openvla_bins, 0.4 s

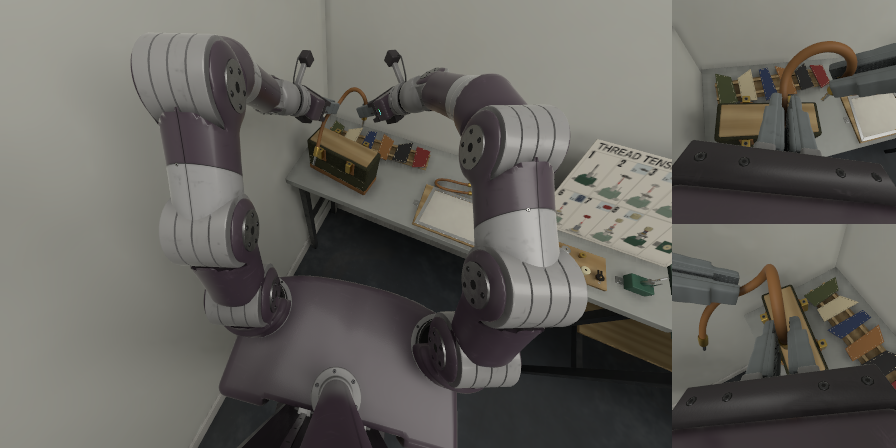R 80 -315 686, -54 -20 82, 71 -62 32, 15. L -11 -324 685, 59 -26 77, 71 62 -33, 8. Base. Camera 802, 0 -47 -89

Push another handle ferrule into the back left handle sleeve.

128 128 128 128 128 128 1 129 178 152 131 125 114 104 128 128 128
